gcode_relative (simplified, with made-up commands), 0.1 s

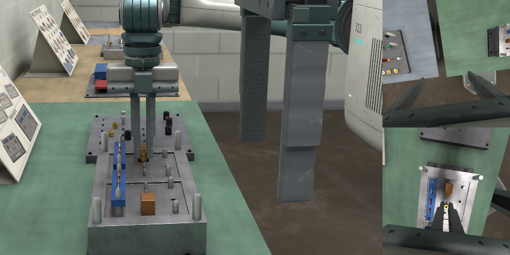R 533 -63 82, 0 0 -100, -100 1 0, 12. L 446 504 278, 0 0 -100, 0 -100 0, 128. Base. Camera 570 937 435, -12 -95 -29, -99 12 1

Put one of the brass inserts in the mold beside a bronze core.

T1 G91 G1 X0.0 Y0.0 Z-2.1 A0.0 B0.0 C0.0 S0.1
